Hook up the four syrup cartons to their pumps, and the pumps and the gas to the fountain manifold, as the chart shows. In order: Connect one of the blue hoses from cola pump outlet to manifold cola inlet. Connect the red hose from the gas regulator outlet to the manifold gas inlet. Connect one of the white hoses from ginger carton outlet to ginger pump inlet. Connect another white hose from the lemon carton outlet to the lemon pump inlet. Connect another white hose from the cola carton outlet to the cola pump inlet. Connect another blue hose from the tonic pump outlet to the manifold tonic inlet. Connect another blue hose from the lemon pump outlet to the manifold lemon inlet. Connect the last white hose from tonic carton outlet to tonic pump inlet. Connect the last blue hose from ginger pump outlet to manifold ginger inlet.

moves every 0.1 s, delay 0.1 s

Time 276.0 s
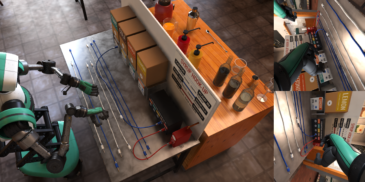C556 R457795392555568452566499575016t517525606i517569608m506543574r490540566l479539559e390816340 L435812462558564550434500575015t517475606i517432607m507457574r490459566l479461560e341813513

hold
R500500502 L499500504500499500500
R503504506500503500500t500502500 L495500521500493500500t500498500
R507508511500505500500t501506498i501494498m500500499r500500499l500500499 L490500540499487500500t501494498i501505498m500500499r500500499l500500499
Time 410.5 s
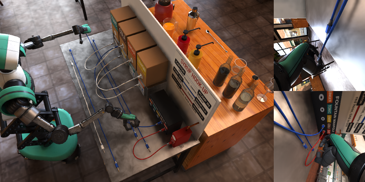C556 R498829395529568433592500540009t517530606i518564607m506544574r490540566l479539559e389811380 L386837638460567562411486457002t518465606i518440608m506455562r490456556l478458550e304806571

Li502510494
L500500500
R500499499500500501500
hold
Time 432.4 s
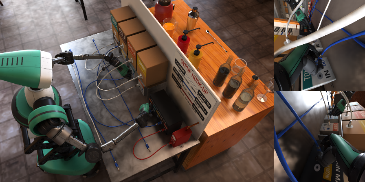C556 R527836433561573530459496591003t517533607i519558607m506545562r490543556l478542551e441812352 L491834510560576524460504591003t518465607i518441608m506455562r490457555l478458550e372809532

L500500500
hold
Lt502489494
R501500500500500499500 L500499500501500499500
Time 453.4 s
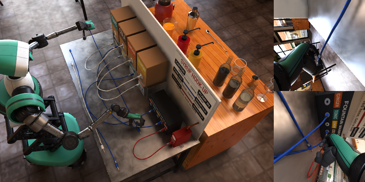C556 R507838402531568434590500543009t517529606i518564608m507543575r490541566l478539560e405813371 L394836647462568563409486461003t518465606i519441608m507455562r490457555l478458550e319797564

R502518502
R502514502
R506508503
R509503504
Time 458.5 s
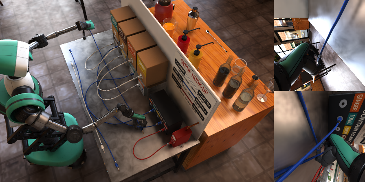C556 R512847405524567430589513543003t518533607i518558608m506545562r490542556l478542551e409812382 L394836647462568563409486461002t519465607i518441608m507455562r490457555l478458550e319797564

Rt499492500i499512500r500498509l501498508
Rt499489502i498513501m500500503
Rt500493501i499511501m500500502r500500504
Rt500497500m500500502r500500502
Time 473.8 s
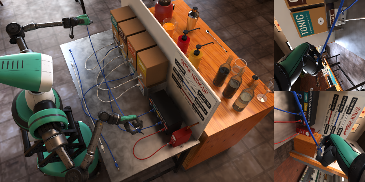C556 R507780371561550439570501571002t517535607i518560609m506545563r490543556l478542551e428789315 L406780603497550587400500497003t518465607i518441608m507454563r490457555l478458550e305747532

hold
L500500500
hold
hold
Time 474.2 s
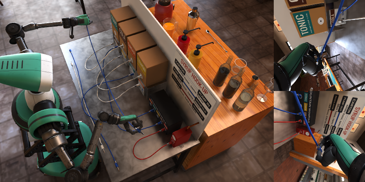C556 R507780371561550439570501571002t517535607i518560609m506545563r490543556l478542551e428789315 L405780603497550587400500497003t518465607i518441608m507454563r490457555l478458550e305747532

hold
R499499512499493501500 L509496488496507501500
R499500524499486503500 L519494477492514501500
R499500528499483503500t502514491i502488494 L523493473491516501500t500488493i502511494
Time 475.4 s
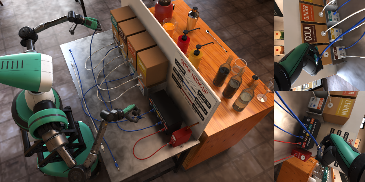C556 R508787396580555477521510597002t518536607i518560609m506545563r490543556l478542551e431792317 L432778577535573558413502549003t517465607i519441608m507454563r490457555l478458550e317762542

R504517510499487502500t503518488i504483490m500500498r500501498l500500499 L529509481494511501500e546547506
R505523512499485503500t502514491i502487493m500501498 L534518479493512501500t503482489i503517489
R506524512499483503500t502513492i502488494m500500499r500500499 L532525482494511500500t502486492i502513492m500500499l500499500
R506526513499483503500t502515490i503485492 L524533488496508501500t502488493i502512493
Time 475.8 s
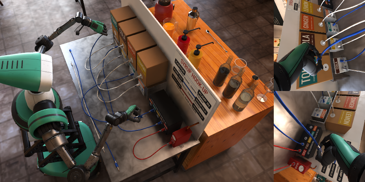C556 R510796401581558493500512599002t518536607i518560609m506546561r490544555l478542550e429794317 L446784568543579544423507563003t517465607i519441608m507454563r490457555l478458550e336784545

R505525513499483503500t503518488i504483490m500499501r500499501l501500501 L516541494498505500500t502487493
R505524514499482503500t503520486i504481488 L510548498499502500500t502489494i502510494
R505524514499482504500t503522485i504479487m500500501 L506552501l500501500
R506523513499483503500t503523483i505478485 L505552503m500500501
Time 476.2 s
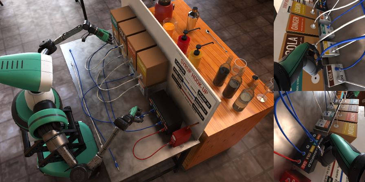C556 R513807408578561513474513596002t518536606i518560609m507545562r490543556l478542551e431798320 L452803566545581539427508568003t517465607i519441608m507454562r490456555l478457550e340792543

R504516508499489502500 L503535502
R502506503 L501513500
Rt503521485i504480487
Rt503517489i503484491m500500499r500501499l500500499
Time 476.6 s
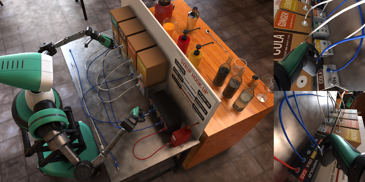C556 R514813411574564522461513591002t518536607i518560609m506545562r490543556l478542551e433801324 L454815567545581539427508568003t517465607i518441608m507454563r490456555l478458550e339797542

Rt502512492i502488494
hold
R500500500
R501501500 L502500499
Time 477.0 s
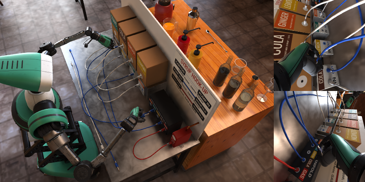C556 R514813411574564522461513591002t518535606i518560609m507545561r490544555l478542550e433801325 L454815567545581539427508568003t517465607i518441608m507454563r490456555l478458550e339797542

hold
hold
hold
R503508502498499503500 L501507497504506502500
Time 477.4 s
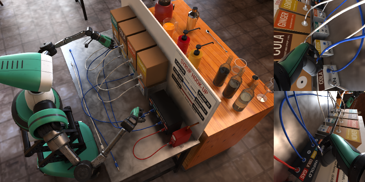C556 R515813411574564522461514591002t518535606i518560609m507545561r490544555l478542550e433802325 L454815566545581539427508568003t517465607i518441608m507454563r490456555l478458550e340797541

R507516504497498506500 L502516493508512505500
R509520506497498507500 L504519491510514506500
R509520506496499507500 L505517490510513506500
R508520506496499507500 L507513486509512505500
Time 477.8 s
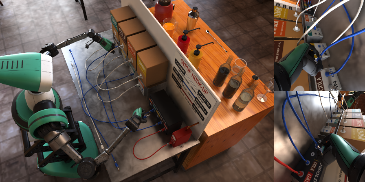C556 R518821413568571521458514590002t518535606i518560609m507545561r490544555l478542550e436804329 L456822564546579541439495579003t517465607i518441608m507454563r490456555l478458550e343798541

R507519505497499507500t502514492i502488493m500500501r500499501l501500501 L510510481508511505500
R507519505497499506500t502512493i502489494 L513507476507510505500
R508518505497499506500 L515505473507509504500t503489494
R508516505497499505500 L515504473506508503500
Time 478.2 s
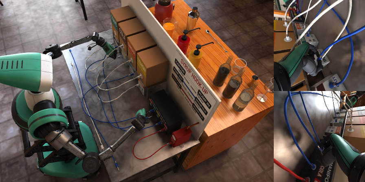C556 R520829415561577518455514588002t518535606i518560609m507545562r490543556l478542550e441806337 L460826556547578542452482586003t517465607i518441608m507454563r490456555l478458550e349800540

R508512504498499504500t503515491i503487493 L514505475505506503500t503487493i502512493r500500501
R508509504t502513492i502489494 L512507481503504502500t503485491i503514492
R508506504499500501500 L510510487502503501500t502482489i503515490
R507504503t502512493 L507513493t502480488i504517489
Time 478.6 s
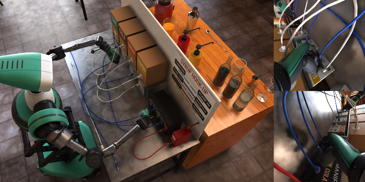C556 R524835418555582517453514587002t518536606i519560609m506545562r490543556l478542551e444806343 L466829546548576543461474589003t519466607i518441608m507454563r490457556l478458550e356802538

R507503503 L505514497t502478486i504519487
L503509499t503478485i504520486
R501500500 L501503499
L499500500501500501500t502480487i504518488
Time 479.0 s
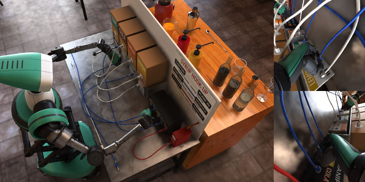C556 R527837418555582516453514587002t519535606i518559609m506545562r490543556l478542551e446806347 L469834545548576543462474589003t519465607i518441608m507454563r490457556l478458550e358804536

Lt502478485i504520487
hold
hold
Li504520486
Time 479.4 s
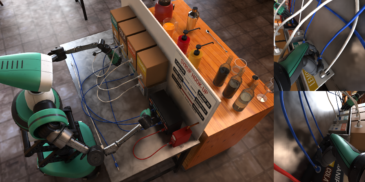C556 R527836418555582516453514587002t519535606i518559609m506545562r490543556l478542551e446806346 L468834545548576544462473589003t519465607i519441608m507454563r490457556l478458550e358804537

hold
L502499499
L504499498
L504499498
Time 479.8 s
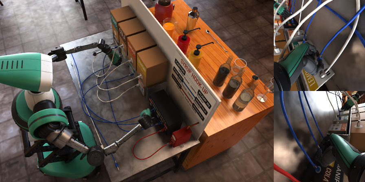C556 R527836418555582516453514587002t519535606i518559609m506545562r490543556l478542551e446806346 L469834545548576544462473589003t519465607i518441608m507454563r490457556l478458550e358804536

Lt502479486i504518488
Lt502477484i504520486
L500499500
hold
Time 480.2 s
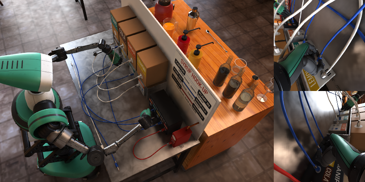C556 R527836418555582516453514587002t519535606i518559609m507545562r490543556l478542551e446806346 L470834544548576544462473589003t519465607i519441608m507454563r490457556l478458550e359804536

Li504520486
R501499500
R503499501 L502500501
R506498503 L505500502
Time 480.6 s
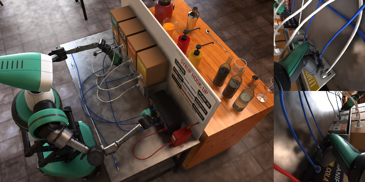C556 R527836418555582516453514587002t519535606i518559609m506545562r490543556l478542551e446806347 L470834544548576544462473589003t519465607i518441608m507454563r490457556l478458550e359804536

R508498504 L507499502
R508499503 L507500503
R508499503 L507500504t502479486i504518488
R507500503 L507499503t502478484i504520486
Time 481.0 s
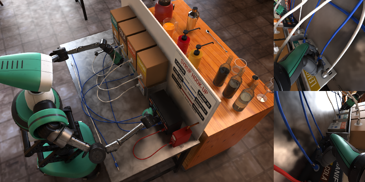C556 R530836420555582516453514587002t519535606i518559609m506545562r490543556l478542551e448805350 L473834546548576544462473588003t519465607i518441608m507454563r490457556l478458550e362804535

R505499502 L505499501
hold
Li504520486
hold
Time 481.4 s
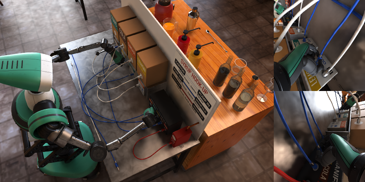C556 R532836421555582516453514587002t519535606i518559609m506545562r490543556l478542551e449805352 L474834546548576544462473588003t519465607i519441608m507454563r490457556l478458550e364804535

hold
R500501499503498494500 L502499501500501500500
R500501499506497489500 L503499502501503500500
R499501498507496487500t500512493 L504499503501503500500
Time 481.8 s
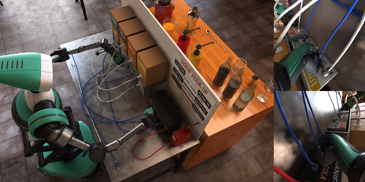C556 R532836421560578519453515587002t519535606i518559609m506545562r490543556l478542551e448805351 L474834546550575543463473589003t519465607i518441608m507454563r490457556l478458550e364804535

R500501499507496489500 L505500503500503500500
R502501501503498496500 L506500504500503499500
R505500502498500503500 L506500504501503499500
R509500504497501504500t500513492i503488493 L506500504501503500500
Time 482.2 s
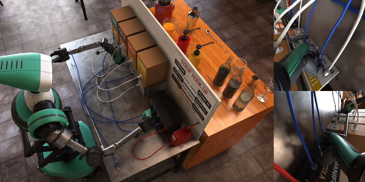C556 R532836421567570526451514586002t519535606i518559609m506545562r490543556l478542551e444809347 L475834547554573542467473590002t520465607i518441608m507454563r490457556l478458550e364804535

R510500505t500516491i503485492 L505500504500503500500
R508500504500500501500t500518489i503483490
Rt501520488i502481489 L504500502500501501500
Rt501521486i503479487
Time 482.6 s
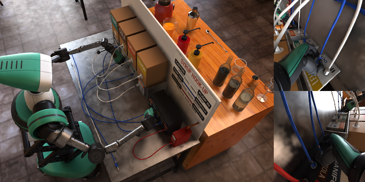C556 R535836422565572525451514586002t519535606i519560609m506545562r490543556l478542551e447807351 L476834548556573540469473591002t520465607i518441608m507454563r490457556l478458550e365804534

Rt502523484i504478485
hold
Rt501518489i503482490 Lt499483489i503516490
R502501501t500507496i501493497 L502500501t500494497i501506497
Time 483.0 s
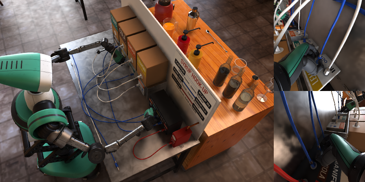C556 R535836422564572525451514586002t519535606i518560609m506545562r490543556l478542551e447807351 L476834548556573540470473591002t520465607i518441608m507454563r490457556l478458550e365804534

R501501500t500499500i500501500 L501500500t500501500i499500500
Rt500498500 L500501500t500502500i499499500
Rt500498500i500502500 Lt500502500i500498500
R499500500499501499500t500497500i500502500 L499500500501500500500t500503501i500497500
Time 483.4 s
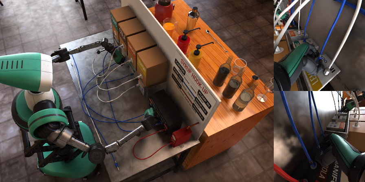C556 R535836422565572525451514586004t519534606i518561609m506545562r490543556l478542551e447807350 L476834548556573540470473591005t520467607i518440608m507454563r490457556l478458550e365804534

R497500499499501496500t499494501i499507500m500499502r500499501l500499501 L498500499504500499500t500506501i500494500m500501502r500501501l500501501
R495501498498501492500t498493500i499508499m500499506r500499502 L496501498507501497500t498507500i499491500m500502506r500500503l501503503
R493501497498501489500i499505499r500498506l501498505 L494502496510501494500i499494500m500502507r500501504l500501504
R491501497497501488500i500503499m500500506r500499504l500499504 L493501496512501493500i499498500m500501507r500504505l501501503
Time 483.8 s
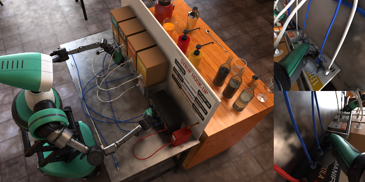C556 R534836421571567522454520586013t518528607i517567608m507544566r490542557l478541552e445808347 L475834548559567544469468590014t519473607i518432608m507456566r490457558l478460552e362805535

R491502498497502488500i500502500m500500506r500497504l501498506 L493501496512501493500t499501500m500500506r500502506l501500506
R491503498497502487500r500498503l500499504 L494501496512501492500t499500500r500500504
R491503498497501488500m500500504r500499503l501499504 L494501497511501492500r500499503e481499504
R493503499497500493500r500500502 L496500498507501495500r500500502l500500502
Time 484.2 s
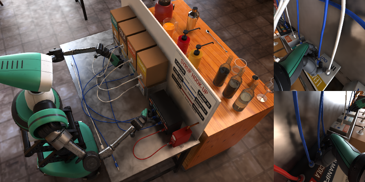C556 R531835420583553517462531587014t517526606i517567607m507544573r490539563l479539558e439811340 L473834546567551554466456583015t518474607i517432608m507457573r490459564l479461558e353806536

Lm500500501
Ri500503500r500501501
Rr500501501
Rr500501501
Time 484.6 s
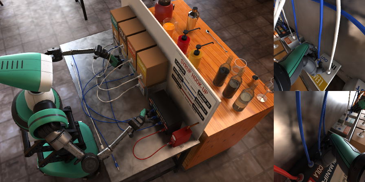C556 R530835420585550517463534586014t517526606i517568607m507544574r490540565l479539560e438811338 L472834546569547556465454581015t517474607i517432608m507457574r490459566l478461560e350806537

hold
R498502499r500500501 L499499499
Rt500503500i500499501 L499498499t500497500i500503500
Rt500505500i500496501 Lt500495500i501505500
Li501505500
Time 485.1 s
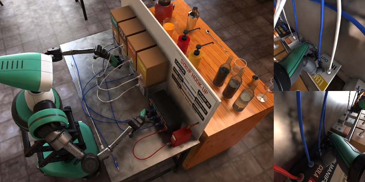C556 R530835420585550517463534586013t517527606i517567607m507544574r490540566l479539560e437811338 L472833546569547556465454582013t517473607i517433608m507457574r490459566l478461560e350806537

Ri501495500 Li501505500
Ri501495500 Li500505500
Rt500501500i501495500 Lt500499500i500505500
R500501499500500499500t500502500i501495500 Lt500498500i500505500
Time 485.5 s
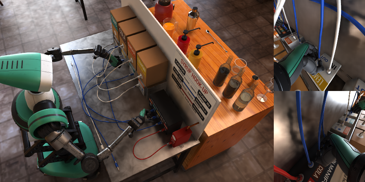C556 R529835420585550517463534586007t517531606i518562608m507544574r490540566l479539560e437811338 L472833546569547556465454582007t517469607i518439608m507457574r490459566l478461560e350806537

Rt500503500i501495500 Lt500496500i501505500
Rt500503500i501495500 Li501505500
Rt500504500i500495500 Lt500496499i500500499
Ri500495500 Lt500501499i500501499
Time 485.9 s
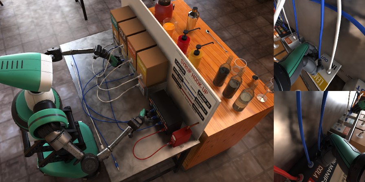C556 R529835420585550517463534586001t517534606i519556608m507544574r490540566l479539560e437811337 L472833546569547556465454582001t517466607i519444609m507457574r490459566l478461560e350806537

Rt500499500i500499499 Lt501493495i502509494m500500498r500500499l500500499
Rt501508495i502490494m500500499r500500499l500500499 Lt502485491i504517489m500500497r500500497l501500497
Rt502517490i504483488m500500497r500500497l500500497 Lt503479487i505521485m500500497
Rt503523485i505478483 Lm500500497r500500497
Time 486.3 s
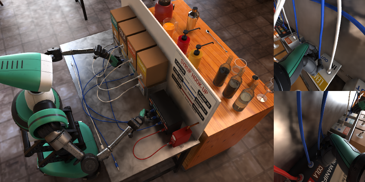C556 R529835420585550517463534586000t517535606i519555608m507544574r490540566l479539559e437811337 L472833546569547556465454582000t518465606i519444608m507456572r490459564l479461558e350806537

R502501500m500500497r500500497l501500497 L501500501t503478486i505522484m500500497r500500497l501500498
R504501501m500500497r500500497l501501497 L502499502m500500497l501500498
R505500501m500500497 L504499502m500500497r500500497l500500498
R507500502m500500497r500500497l500500498 L506500503t503478485i505523483m500500497r500500497l500500498
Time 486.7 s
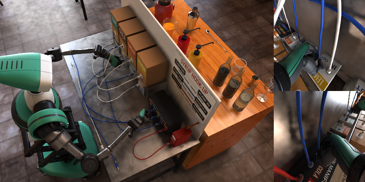C556 R529835420585550517463534586000t517536606i519555609m507544570r491540562l479539556e437811338 L472833546569547556465454582000t518465606i519444609m507456569r490460561l479461556e350806537

Rm500500497r500500497l500500498
Lm500500497r500499497l500499498
Rm500500497r499501498l500501498
hold
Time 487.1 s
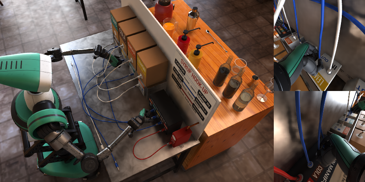C556 R529835420585550517462534586000t518536606i519555609m507544566r491540559l479540553e438811338 L472833546569547556465454582000t518465607i519444609m507456565r490459558l479460553e351806537

Rm500500497r500501499 L505500504t502477485m500499498r499499499l500499499
R510502503 L508500505
R512503505m500501498r500501499l500501499 L511500506
R515502506 L515500507r500499499l500499499
R519503507 L517501509
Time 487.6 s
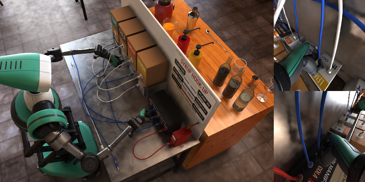C556 R529835420585550517462534586000t518535606i519555608m507544563r490541557l479541552e438811339 L472833546569547556466454582000t519465607i519444608m507455563r490458557l478459552e352806537

R521504508i505478484r500501499 L519502510
R520504507 L518502509
R516504506
L514501508
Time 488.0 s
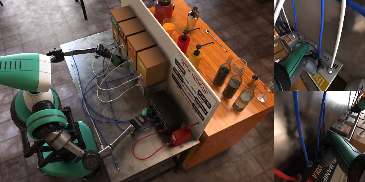C556 R533835422585550518462534586000t519535606i519555607m507545562r490542556l478541551e440811342 L475833547568547556466454582000t519465606i519444608m507455563r490457556l478458551e355806536

hold
hold
R509504503 L509501506
R505504501 L504501504
R501504499 L499501502
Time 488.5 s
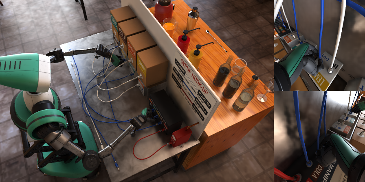C556 R532835422585550518462534586000t519535607i519554607m507545562r490542556l478541551e440811342 L475833547569547556466454582000t519465606i519444608m507455563r490457556l478458551e355806536

R498504498i505479485r499501500 L496501500t501482490i504518489
R498504498t501516489i503486490m500499503r500500501l500500501 L497501500t500494496i501507496
Rt500503497i500501497m500498507r500499506l500499503 Lt501501499i501500499
Rt500493500i499513499m500500507l500499505 L498501501t501502499i500499499
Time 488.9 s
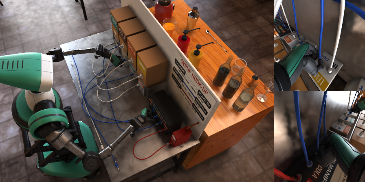C556 R532835421585549518462534586000t518535607i519554609m507545563r490542556l478541551e439811340 L475833547569546556465454582000t519465607i518444609m507455563r490457556l478458551e353806537

Rt500490501i498515499m500500505r500498508l500499504 Lt501503500i500498499
Rt500488502i498516501r500499505 Lt501504500i500498499
Rt500494500i499513500m499500502r500499503l500500502 Lt500506500i500493499m500500502r500501502l500501501
Rt500499499i499511500m499500504r500500501 Lt499509501i499489499m500501506r500503503
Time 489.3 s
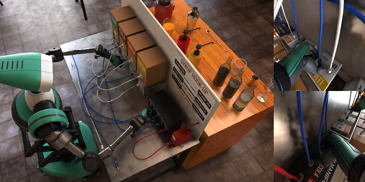C556 R532835420585549517463534587012t517527608i518564607m507544570r490540565l478540556e439811340 L474833547569547556465454582004t519468606i518442608m507455563r490457556l478458551e352806537

Rr500500501 Lt498505501r500502506l501502505
Ri499508501m500500502l500500501 Lt498502500i499495500m500500506r500501504l501501503
Rm500500501l501499502 Lm500500506r500500503l501501506
R496502504 L500500500r500500502
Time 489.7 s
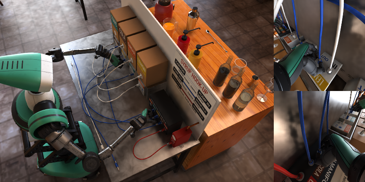C556 R533835420585549517464534587015t517526607i517568606m506544574r490540566l478540558e439811340 L474833547569547556465454582016t518475607i518432607m507456569r490460561l478460555e352806537

Ri499507502 L501500501r500500502l500501504
R496501504 L501499501r500500502l500500502
R496500504 L500497500r500500502l500500501
R495497504i500505501 L498495500r500500502
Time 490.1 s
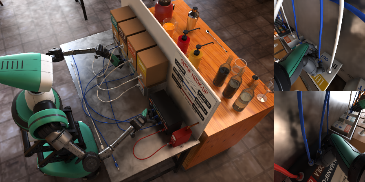C556 R533835420585549517463534587016t517526607i517570608m506544574r490540566l479539559e439811340 L475833547569547556465454582015t517474606i517432608m507456574r490460563l478461559e353806537

R493493503i500504500 L496492500r500500502
R490485501500500501500 L493488501
R486476499501501501500 L489485504
R483465495503503502500i499502500 L483487511m500500501
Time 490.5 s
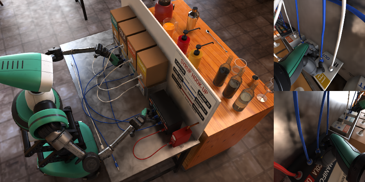C556 R531832420585550517463534587017t517526607i517571608m506544574r490540566l479539559e439810339 L473830547569547556465454582015t517474606i517432608m507456574r490460566l478461559e351805538

R480459492505505503500i500496500 L479491518
R478456490506507505500i501495500 L478493522
R476455489508509507500 L477492524
R475454489510510508500 L479487521
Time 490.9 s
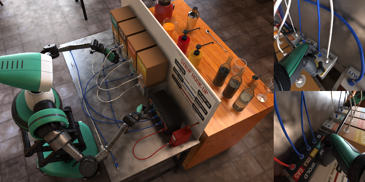C556 R522816417584553514468526591016t517526607i517570608m506544574r490540566l479539559e437805332 L465825554569547556465454582015t517474606i517432608m507456574r490460566l478461559e343800540

R475454489511511508500 L482479516
R476454488511512508500 L487467509
R477456488510511508500 L491459504
R483469491507508506500 L493458500497498500500
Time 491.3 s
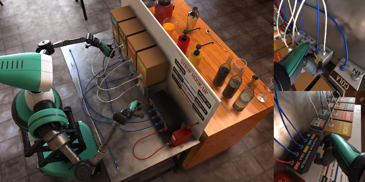C556 R511796412579560510481508598015t517526607i518569608m506544574r490540566l479539559e435799324 L457816561569547556465454582015t517474606i517432608m507456574r490460566l478461559e336793543

R490483495504504503500 L492462498494496499500
R496493498502502502500 L491469497491494498500
L490476497489492497500
R500499500500500500500 L489481497486491496500
